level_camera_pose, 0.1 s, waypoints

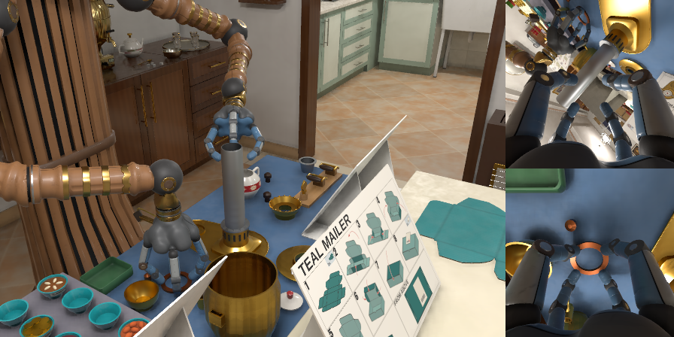R -212 782 965, 0 100 -1, 98 0 20, 59, tips 0 -38 178, 41 0 179, 0 40 179, -41 -1 179. L -66 572 1233, 2 39 -92, -1 92 39, 70, tips 0 45 179, 44 0 179, 0 -45 179, -45 0 179. Base. Camera 1504, -1 45 89, 100 2 0
R447695491500600499598500520059t500500500i500500500m500500500r500500500 L484643558502539408499592539070t500500500i500500500m500500500r500500500 B500500500

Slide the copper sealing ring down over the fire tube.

R447696491500600500598500519044t500507498i488500496m500487496r514501495 L484648559501535406500594535070m500500501
